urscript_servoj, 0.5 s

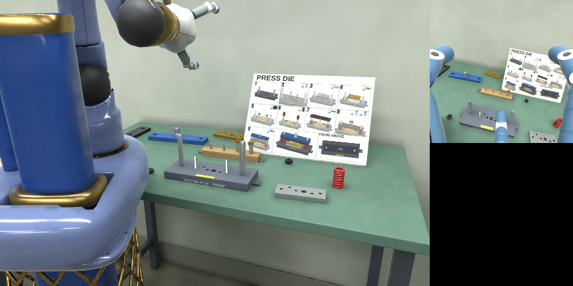R joints 162 9 20 122 55 114 -28, 17 -261 441, 97 -20 -10, -23 -90 -37, 129, tips 0 -73 147, 63 36 147, -63 36 147. Torso joints 583. Base. Camera -790 -335 469, 94 3 -34, 2 -100 -3
servoj([2.8340, 0.1625, 0.3496, 2.1323, 0.9542, 1.9832, -0.4801])
rq_move(23)
set_thumb([0.000, -0.073, 0.147])
set_index([0.063, 0.036, 0.147])
set_middle([-0.063, 0.036, 0.147])
set_torso([0.583])
set_base([0.000, 0.000, 0.0000])

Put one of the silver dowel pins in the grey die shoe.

servoj([2.8317, 0.1566, 0.3497, 2.1350, 0.9530, 1.9785, -0.4736])
rq_move(82)
set_thumb([0.000, -0.060, 0.147])
set_index([0.046, 0.026, 0.147])
set_middle([-0.046, 0.026, 0.147])
